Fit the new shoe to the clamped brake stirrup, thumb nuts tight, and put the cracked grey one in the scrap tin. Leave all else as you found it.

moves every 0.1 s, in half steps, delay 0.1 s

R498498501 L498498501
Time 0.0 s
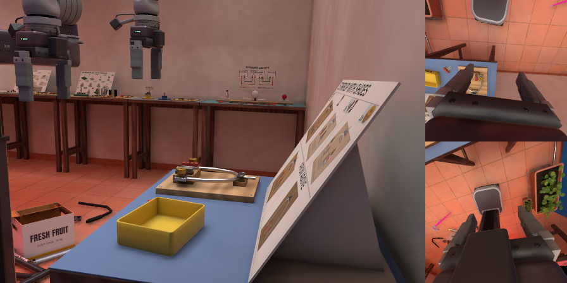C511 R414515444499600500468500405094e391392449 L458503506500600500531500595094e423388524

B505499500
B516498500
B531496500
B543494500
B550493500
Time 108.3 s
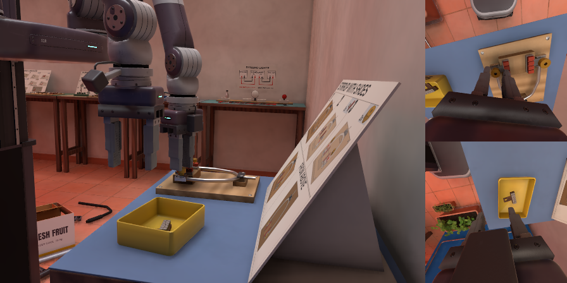C511 R469538401500600500598500479054e440419415 L487552454500600500538500592028e461435479

L498498501500386500500
L498498501499386498500
L498498501499386498500
L498498504500386500500
L500498503500384500500
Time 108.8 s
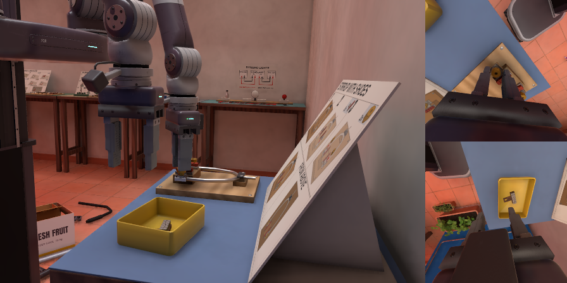C511 R469538401500600500598500479054e440419415 L487552454500600500440500580028e461435479

L498500501500386500500
L498500501500386500500
L498500501500386500500
L498500501502386499500
L497502503502394499500
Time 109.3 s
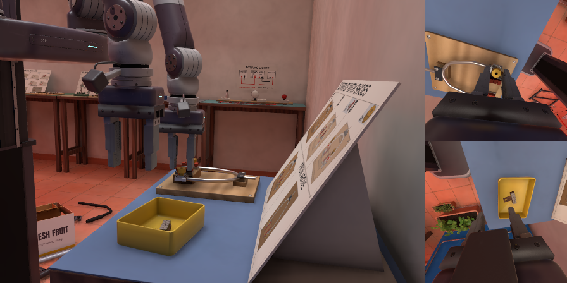C511 R469539401500600500598500479054e440419415 L487552453500600500401500488028e461435479

L498500504499432498500
L500498503499474498500
L498498501500496500500
hold
hold
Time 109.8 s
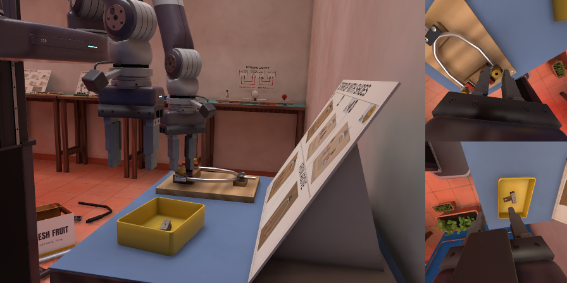C511 R469538401500600500598500479054e440419415 L487552454500600500414500449028e461435479

L500498503500500500472
hold
hold
hold
L500498503500508500500
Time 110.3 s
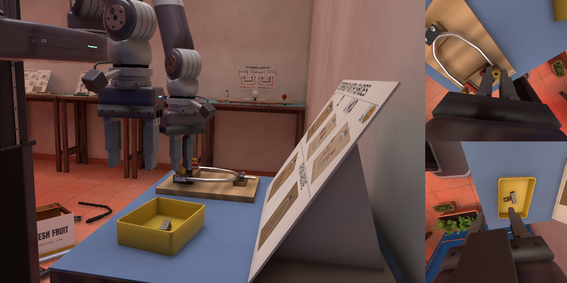C511 R469538400500600500598500479054e440419415 L487552454500600500414500449019e462435479

L500498503500546500500
L500498503499588498500
L500498503499610498500
L500498503500616500500
L498498501500616500500
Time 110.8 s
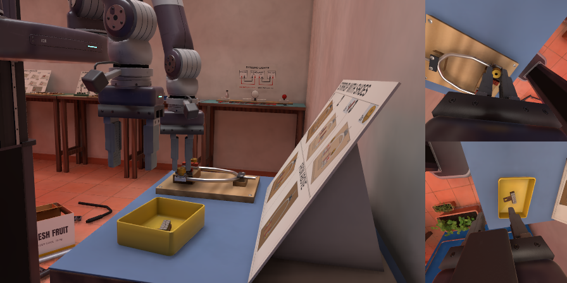C511 R469539401500600500598500479054e440419415 L487552454501600500401501510019e461435479

L498498501500614500500
L498498501500614500500
L497498503500614500500
L497498503500614500500
L497498503501616502500
